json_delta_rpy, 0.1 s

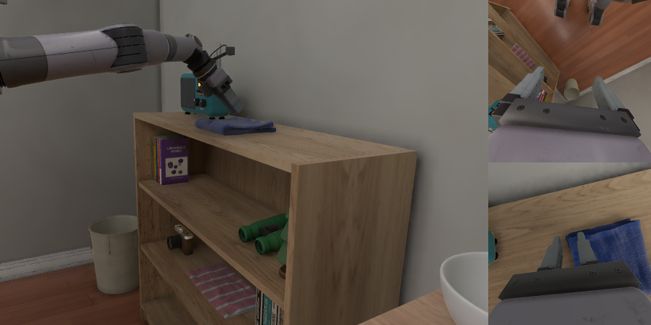R 629 -589 958, 40 -54 -74, -76 -65 6, 31. L 339 -44 1206, 0 0 -100, 0 100 0, 94. Camera -438 -872 1037, 95 23 -21, 24 -97 3

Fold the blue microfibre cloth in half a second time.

{"right": {"position": {"x": 0.1, "y": -0.5, "z": -6.6}}}
